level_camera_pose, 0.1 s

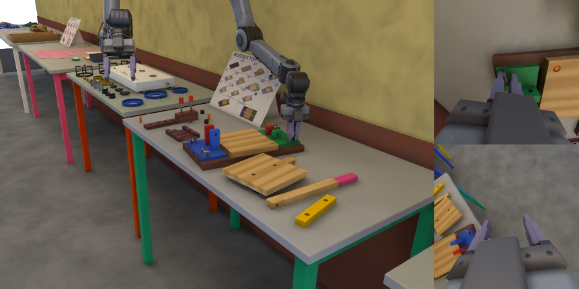R -310 273 1238, 7 77 -64, -100 1 -10, 70. L 285 536 1385, -1 100 0, -99 -1 -14, 16. Base. Camera 1407, 0 38 92, 100 0 0
R423568559507577436400501490070 L571634596499600500401499486016 B500500500

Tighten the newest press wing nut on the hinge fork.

L571634596500600501403499523000
